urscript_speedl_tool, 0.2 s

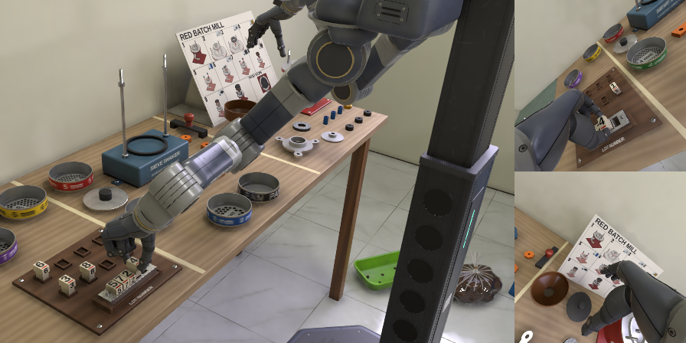R 58 491 1642, 0 100 0, -81 0 59, 96, tips 15 -12 123, 21 106 124, 4 106 125, -13 107 122, -28 104 102. L -188 679 857, 0 100 0, 85 0 -52, 12, tips 15 -28 124, 15 -64 125, 7 -45 63, -10 -43 56, -22 -42 51. Base. Camera 742, 3 48 88, 100 -7 0

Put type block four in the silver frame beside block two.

speedl(in_tool([0.000, 0.000, 0.000, 0.00, 0.00, 0.00]), a=5) # right
rq_move(0) # right
set_thumb([0.000, 0.000, 0.000]) # right
set_index([0.000, 0.000, 0.000]) # right
set_middle([0.000, 0.000, 0.000]) # right
set_ring([0.000, 0.000, 0.000]) # right
set_little([0.000, 0.000, 0.000]) # right
speedl(in_tool([0.001, -0.001, 0.040, 0.00, 0.00, 0.00]), a=5) # left
rq_move(255) # left
set_thumb([0.000, 0.000, 0.000]) # left
set_index([0.000, 0.000, 0.000]) # left
set_middle([0.000, 0.000, 0.000]) # left
set_ring([0.000, 0.000, 0.000]) # left
set_little([0.000, 0.000, 0.000]) # left
set_base([0.000, 0.000, 0.00])
